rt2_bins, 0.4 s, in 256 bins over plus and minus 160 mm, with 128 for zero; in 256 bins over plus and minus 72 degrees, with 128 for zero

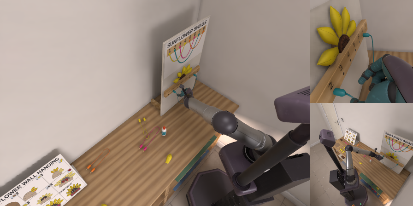R 591 279 1098, 61 38 -70, 53 -85 0, 16, tips 15 25 124, 15 69 125, 7 43 71, -10 42 62, -22 40 55. Base. Camera -227 632 2096, 60 -12 -79, -20 -98 -1

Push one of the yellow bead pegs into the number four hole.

0 106 114 129 128 128 128 214 128 128 128 128 127 128 128 128 128 128 128 130 128 128 130 128 128 128
